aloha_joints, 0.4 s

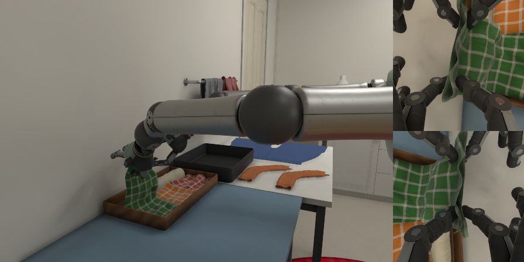R joints 88 1 -91 45 -38 -6 120, 832 113 163, 61 46 -65, 72 1 69, 0, tips 0 -8 146, 23 78 145, 0 9 148, -23 83 143. L joints 92 37 -99 63 -33 11 112, 837 204 158, 62 -45 -64, -72 0 -69, 0, tips 0 5 144, 23 -78 145, 0 -12 148, -23 -78 145. Torso joints 649. Camera 283 869 448, 43 -88 -19, -90 -44 0
[1.598, 0.649, -1.729, 1.096, -0.575, 0.189, 1.958, 0.00, 0.000, 0.005, 0.144, 0.023, -0.078, 0.145, 0.000, -0.012, 0.148, -0.023, -0.078, 0.145, 1.542, 0.011, -1.592, 0.778, -0.665, -0.100, 2.089, 0.00, 0.000, -0.008, 0.146, 0.023, 0.078, 0.145, 0.000, 0.009, 0.148, -0.023, 0.083, 0.143, 0.649]

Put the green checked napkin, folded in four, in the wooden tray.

[1.558, 0.632, -1.723, 1.055, -0.502, 0.179, 1.915, 0.00, 0.000, -0.005, 0.140, 0.023, -0.078, 0.145, 0.000, 0.008, 0.139, -0.023, -0.078, 0.145, 1.513, -0.009, -1.611, 0.723, -0.586, -0.097, 2.038, 0.00, 0.000, 0.006, 0.139, 0.023, 0.078, 0.145, 0.000, -0.011, 0.138, -0.023, 0.088, 0.140, 0.649]
